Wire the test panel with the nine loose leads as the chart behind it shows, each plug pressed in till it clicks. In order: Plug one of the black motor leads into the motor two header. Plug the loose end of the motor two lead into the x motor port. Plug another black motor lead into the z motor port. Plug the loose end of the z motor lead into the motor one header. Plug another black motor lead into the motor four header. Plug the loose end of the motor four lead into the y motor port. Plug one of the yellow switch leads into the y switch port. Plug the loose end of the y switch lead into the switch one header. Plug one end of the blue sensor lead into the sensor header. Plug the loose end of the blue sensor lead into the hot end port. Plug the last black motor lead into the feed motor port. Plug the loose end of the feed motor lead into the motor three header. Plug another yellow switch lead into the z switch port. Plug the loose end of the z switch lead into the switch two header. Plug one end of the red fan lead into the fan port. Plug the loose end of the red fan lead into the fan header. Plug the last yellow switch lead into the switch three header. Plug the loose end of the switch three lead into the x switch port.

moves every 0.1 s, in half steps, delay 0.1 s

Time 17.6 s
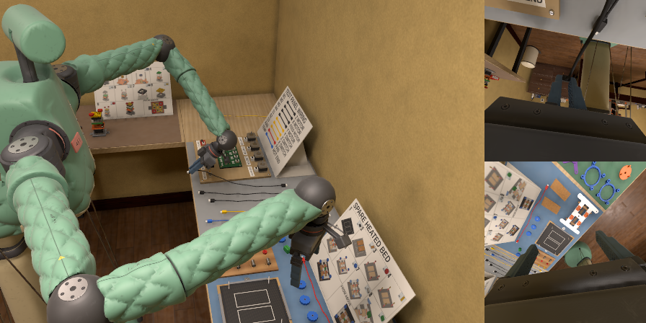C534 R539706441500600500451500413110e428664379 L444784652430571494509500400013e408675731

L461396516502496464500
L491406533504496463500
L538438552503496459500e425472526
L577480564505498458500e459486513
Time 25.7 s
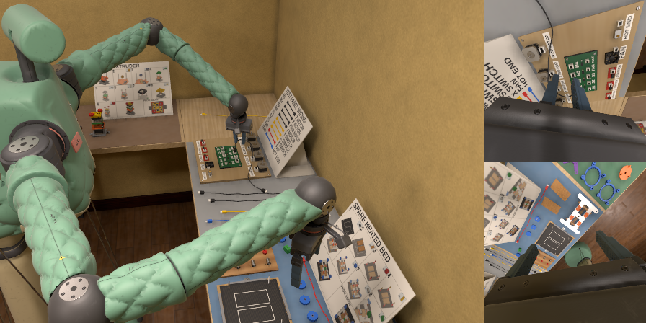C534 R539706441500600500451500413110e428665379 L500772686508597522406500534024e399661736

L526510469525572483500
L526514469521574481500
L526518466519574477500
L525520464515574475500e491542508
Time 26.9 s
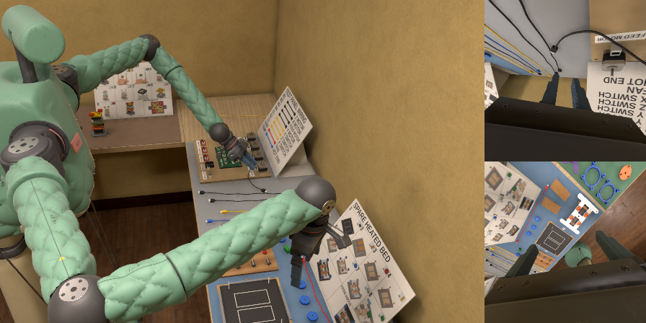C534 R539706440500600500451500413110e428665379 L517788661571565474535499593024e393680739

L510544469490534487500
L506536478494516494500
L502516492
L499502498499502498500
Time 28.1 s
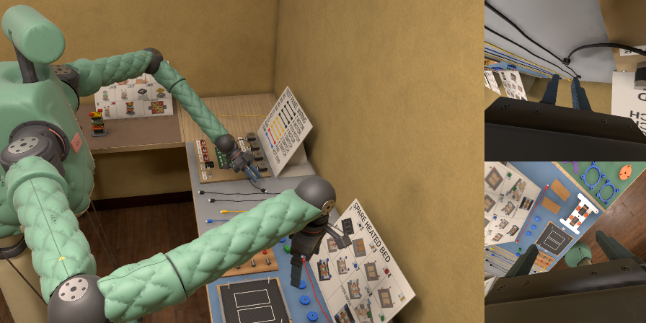C534 R539706440500600500451500413110e428665379 L522799653568558454556499583024e395695736

L526546480500504500500
L519538484
L509526495
hold
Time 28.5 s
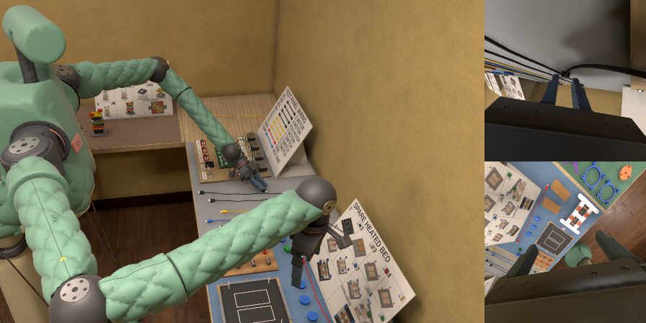C534 R539706441500600500451500413110e428665379 L527808649566557452558500581024e402702730

L497500502499500498500
L498502501500500500475
hold
hold
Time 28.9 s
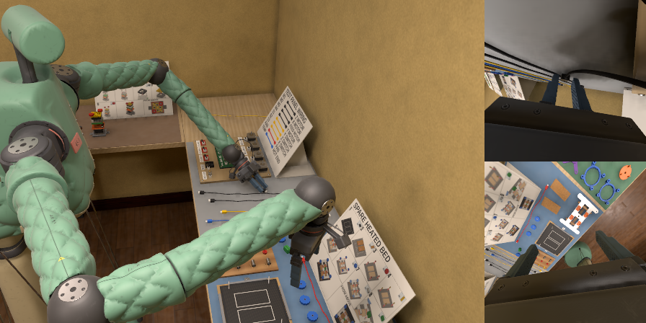C534 R539706441500600500451500413110e428665379 L527809649567557452559500581023e402704730

L497502502
hold
hold
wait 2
L499490505500492500500
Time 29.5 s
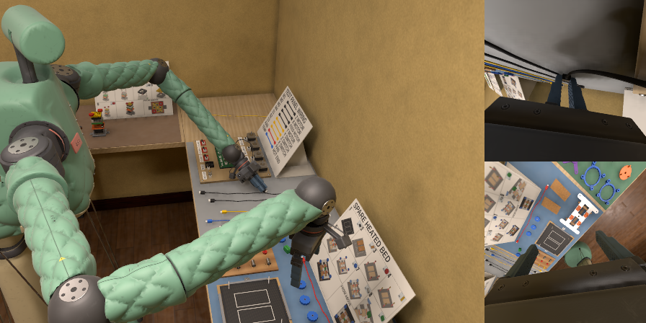C534 R539706441500600500451500413110e428665379 L527809649567557451559500581014e402704730

L502480508500480500500
L506480510500460500500
L507486512500442500500
L504492514500434500500
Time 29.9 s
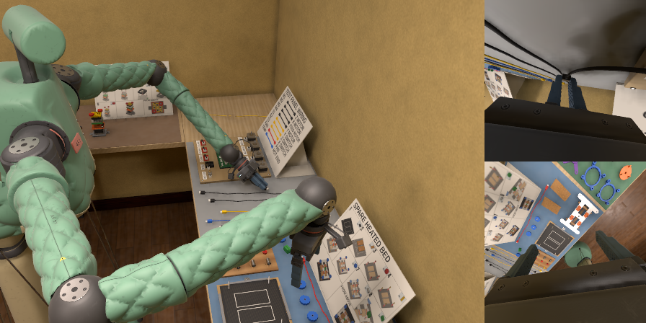C534 R539706441500600500451500413110e428665379 L529806651575557466541501591013e399706731

L504496514501436497500e493580472
L503500510501448497500e507566468
L501504506500460500500
L501504506500470500500
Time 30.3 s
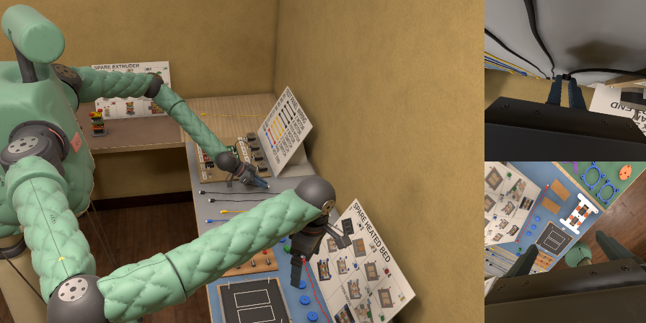C534 R539706440500600500451500413110e428665379 L530806653582557499501500600013e395720727

L500504504500476500500
L499506505500484500500
L499508503500488500512
L498506501
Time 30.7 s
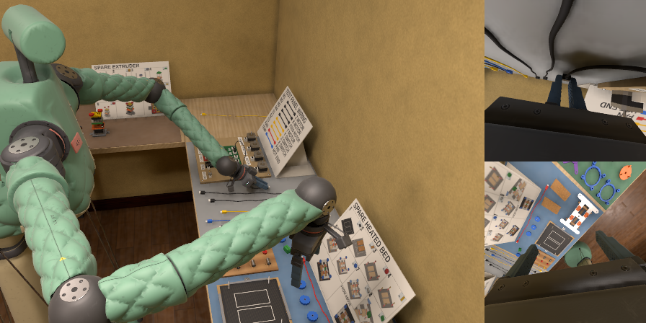C534 R539706441500600500451500413110e428665379 L530808654581557511486500599013e397725724

hold
hold
hold
hold
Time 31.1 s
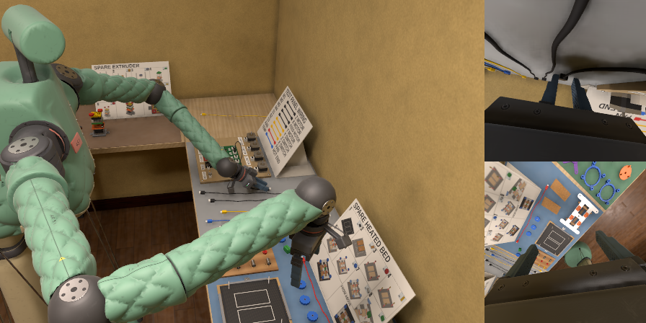C534 R539706441500600500451500413110e428665379 L530809653581557513484500599025e398726723

L496496500
L486490499
L474480499
L461464497
L454452497
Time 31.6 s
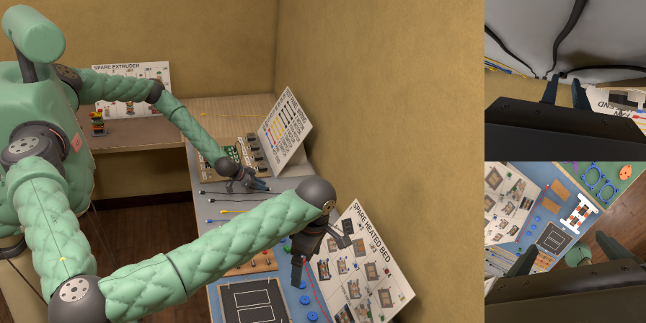C534 R539706441500600500451500413110e428665379 L528807653581557513484500599025e396726724

L462450502
L476456503
L488474503
L496492500
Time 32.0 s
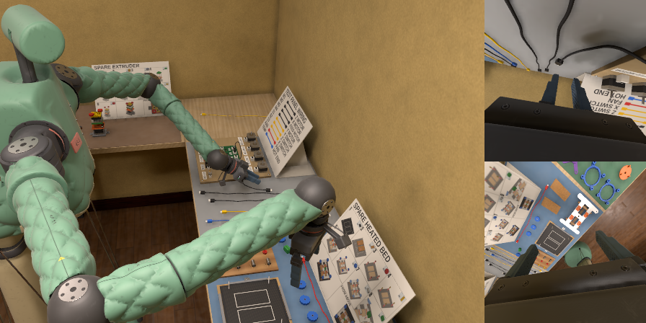C534 R539706440500600500451500413110e428665379 L520797653581557513484500599025e391721729

L498498501
hold
hold
hold
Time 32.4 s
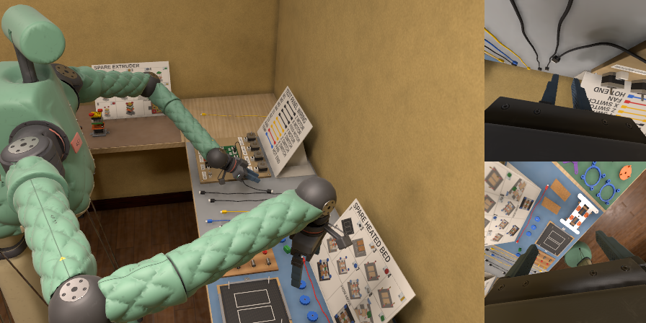C534 R539706441500600500451500413110e428665379 L520797653581557513484500599025e391721729

L495498503
L495498503
hold
hold
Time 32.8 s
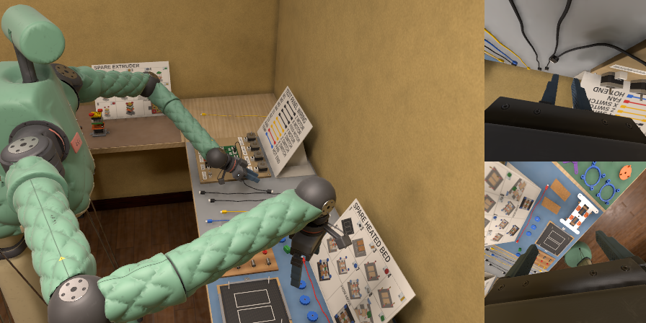C534 R539706441500600500451500413110e428665379 L520797653581557513484500599025e390720730

hold
hold
hold
hold
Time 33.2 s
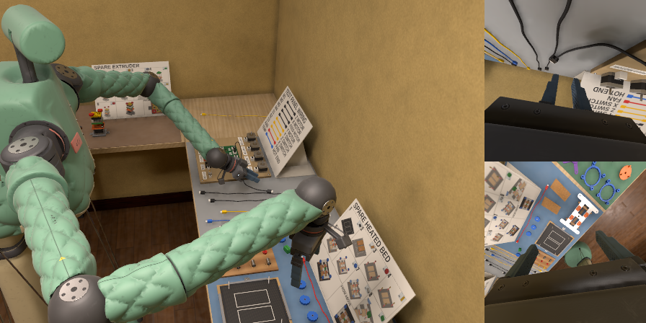C534 R539706441500600500451500413110e428665379 L520797653581557513484500599025e390720730

hold
hold
hold
hold
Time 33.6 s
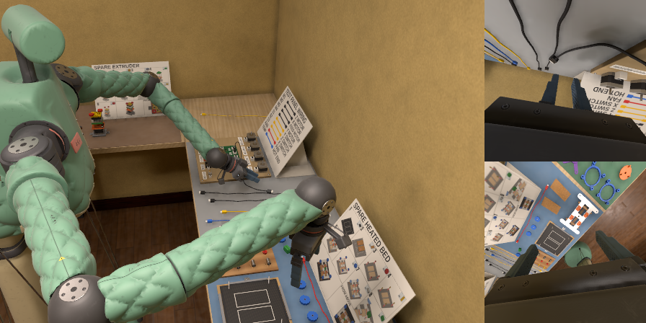C534 R539706441500600500451500413110e428665379 L520797653581557513484500599025e390720730

hold
hold
hold
hold
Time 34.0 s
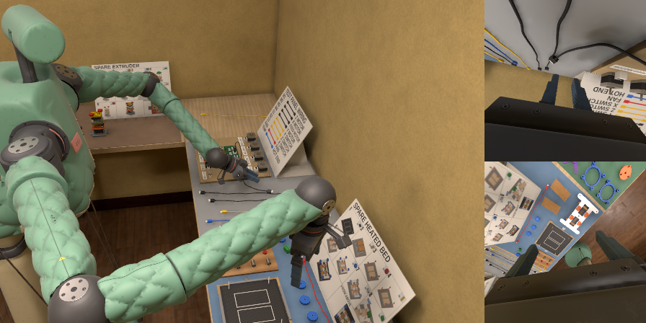C534 R539706441500600500451500413110e428665379 L520797653581557513484500599025e390720730

L508502498499506514497
L518510492498514532500
L525512488496522544500
L522516487497524550500
